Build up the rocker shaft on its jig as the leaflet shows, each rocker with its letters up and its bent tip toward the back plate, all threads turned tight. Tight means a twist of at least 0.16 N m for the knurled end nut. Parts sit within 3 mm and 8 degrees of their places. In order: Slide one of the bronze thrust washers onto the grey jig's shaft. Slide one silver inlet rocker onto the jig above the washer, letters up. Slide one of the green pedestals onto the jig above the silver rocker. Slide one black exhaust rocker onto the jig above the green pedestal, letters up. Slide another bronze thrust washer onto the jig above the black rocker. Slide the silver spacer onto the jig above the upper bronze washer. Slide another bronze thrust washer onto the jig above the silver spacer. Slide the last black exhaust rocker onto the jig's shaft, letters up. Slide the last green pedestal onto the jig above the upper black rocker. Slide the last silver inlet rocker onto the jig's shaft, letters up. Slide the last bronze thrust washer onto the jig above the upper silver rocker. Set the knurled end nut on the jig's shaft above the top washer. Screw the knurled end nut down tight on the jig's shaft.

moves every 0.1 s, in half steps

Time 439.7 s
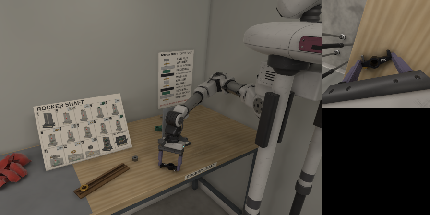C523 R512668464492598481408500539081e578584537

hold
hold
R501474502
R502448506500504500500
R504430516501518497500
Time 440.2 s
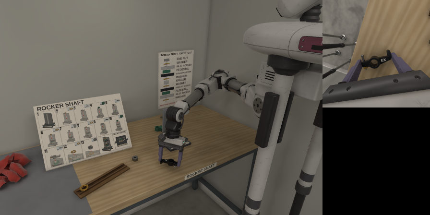C523 R512661465492598481409500542081e579581537

R507424525502532495500
R509426535503548492500
R509432541505558492500
R510434548505562492500
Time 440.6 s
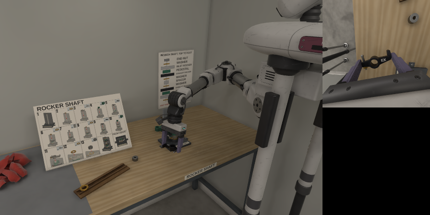C523 R513647472491599487427503568081e586570538

R512434547504562494500
R511434545505562496500
R512434547505562496500
R512434547505564496500
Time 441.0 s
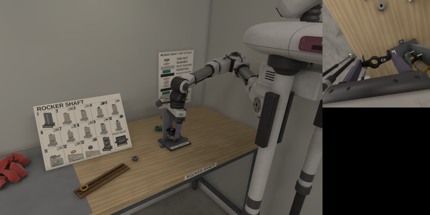C523 R516631484490599496471502596081e594558537

R512436547504564499500e537458490
R509436546504562500500e536486499
R510438548504562500500e532496500
R511446551505564502500e531506503
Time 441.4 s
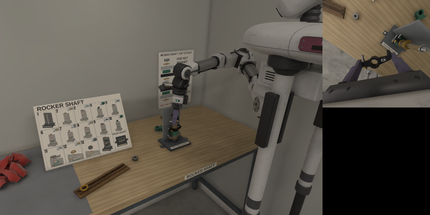C523 R518618494490599504519498598081e602553536

R513452555504564505500e534498500
R514460559504562505500e538480494
R515470563504562505500e535492497
R518482568503562507500e536516503
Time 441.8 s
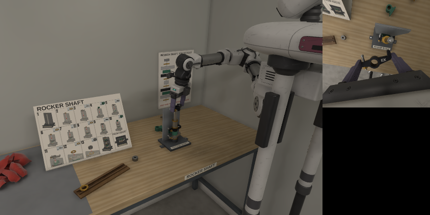C523 R521610507489599512562497579081e610552536

R516490571504560509500e537512501
R515496561503550507500
R510500543502536506500
R505500524503518503500
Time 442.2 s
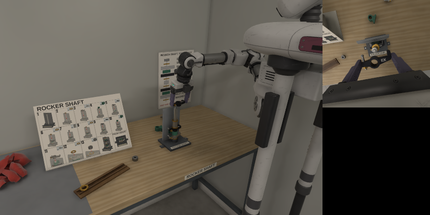C523 R524609519489598517584500554081e617553536

R501500508503506501500
hold
hold
hold
hold
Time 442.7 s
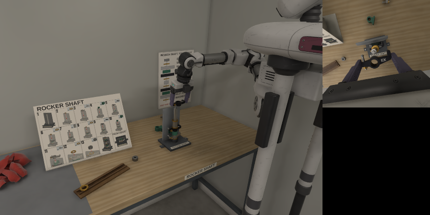C523 R524610519489598518584500553081e617553535

R491502516
R484506530
R484518525
R491526514
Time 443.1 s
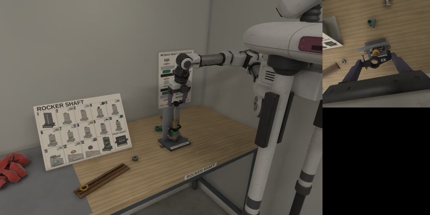C523 R521612524489598518584500554081e615554536

R498524505
R500518500
R500514500
R500518500
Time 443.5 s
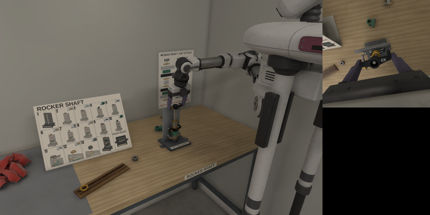C523 R521617524489598518584500554081e615556537

R500532500
R500548500
R500558500
R500558500
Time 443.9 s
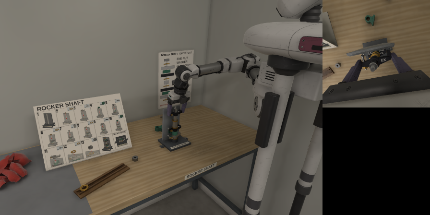C523 R521627524489598518584500554081e614560538

R500546500
R500528500
R500512500
hold
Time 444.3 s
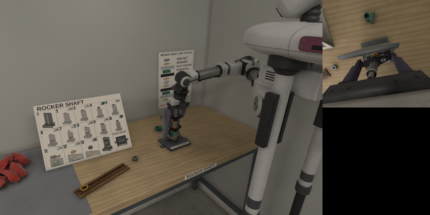C523 R521633524489598518584500554081e613563539

hold
hold
R500500500498500501510
hold
hold
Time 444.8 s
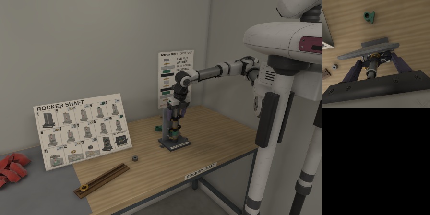C523 R521633524489598517584500554082e614564539

hold
hold
hold
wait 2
R512492480
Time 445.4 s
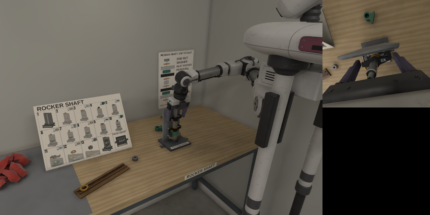C523 R521633524489598517584500554091e614564539

R525484458500500500460
R533468447500496500460
R531452452499490498460
R504430494499478498500e514480492
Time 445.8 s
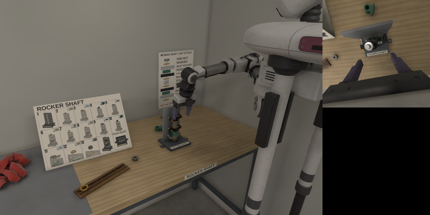C523 R527624514488598517581500558072e618559537

R474414538497466499467e505488496
R453416567497460499500e487494501
R443430580497458499500
R438458590500458500500
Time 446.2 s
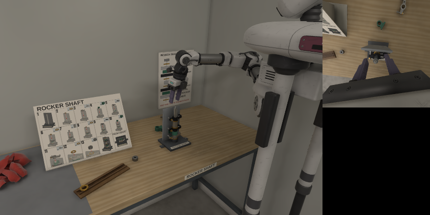C523 R517608529485598511561501579046e616558537

R437488597500460500500
R439528592501458502500
R443562582501456502500
R456592564501456504500
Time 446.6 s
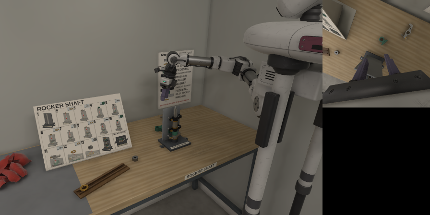C523 R504615547482598504533502594046e606565540

R467608547502458506500
R473618536504460505500
R477620530503462503500
R480618527503464503500
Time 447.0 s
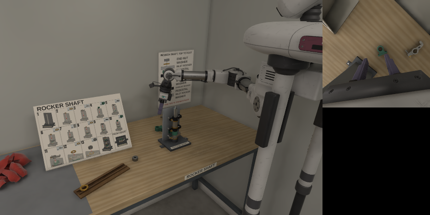C523 R499640555479598499504502600046e601580541

R483606524502468506500
R487580518502476506500
R492554512503484503500
R496528506503492501500
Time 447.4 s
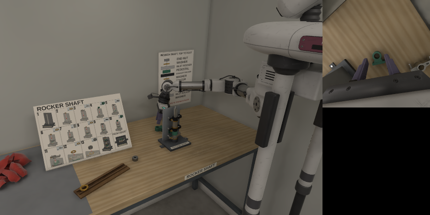C523 R496656558476597497487500599046e598591540

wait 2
R500500500500500500500
R500500500
R499502498
R497516499500498500500
